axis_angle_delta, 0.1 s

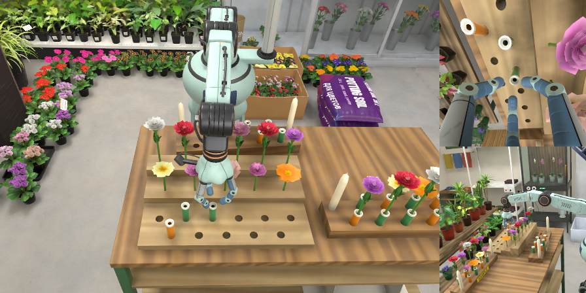R 719 -40 118, 10 -1 -100, -73 68 -8, 35, tips 0 -26 147, 22 13 147, -22 13 146. Base. Camera 1262 -60 820, -73 4 -69, 3 100 3

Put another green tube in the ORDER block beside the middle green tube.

position: 0.0 0.0 0.0; rotation: -0.06 -0.89 -0.45 0.1; gripper: 3.5; thumb: 0.0 0.0 0.0; index: 0.0 0.0 0.0; middle: 0.0 0.0 0.0
base: 0.0 0.0 0.0
